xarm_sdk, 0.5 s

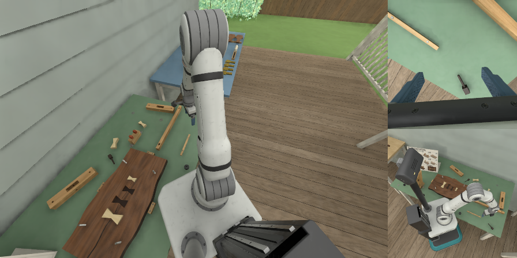R 493 -115 138, 0 -2 -100, 100 -8 0, 100. Base. Camera -11 117 777, 52 -27 -81, -46 -89 0
arm.set_servo_cartesian([492.8, -114.7, 137.6, -179.9, 0.9, 85.6])
arm.set_gripper_position(772)
base.move(0.0, 0.0, 0.0)

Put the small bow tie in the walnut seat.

arm.set_servo_cartesian([511.9, -86.1, 139.1, -179.9, 0.9, 88.4])
arm.set_gripper_position(623)
base.move(0.2, 0.0, 0.0)
